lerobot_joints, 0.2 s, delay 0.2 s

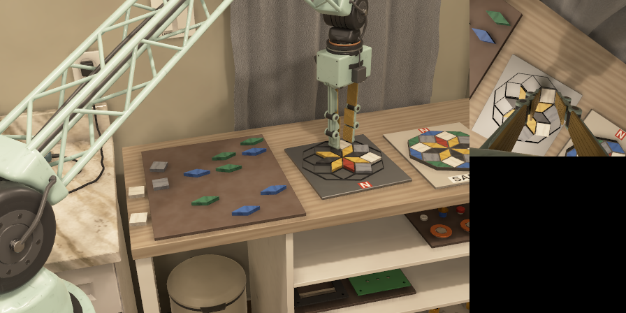R joints -20 63 62 0 56 -74, 981 344 44, 0 0 -100, 100 7 0, 43. Torso joints 151. Camera -43 -733 792, 47 74 -48, 83 -56 -6
{"j1.pos": -19.9, "j2.pos": 63.0, "j3.pos": 61.6, "j4.pos": 0.1, "j5.pos": 55.5, "j6.pos": -74.3, "grip.pos": 24, "t1.pos": 151.3}

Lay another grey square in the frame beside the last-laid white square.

{"j1.pos": -21.0, "j2.pos": 59.5, "j3.pos": 65.5, "j4.pos": 0.1, "j5.pos": 54.9, "j6.pos": -71.4, "grip.pos": 28, "t1.pos": 151.4}
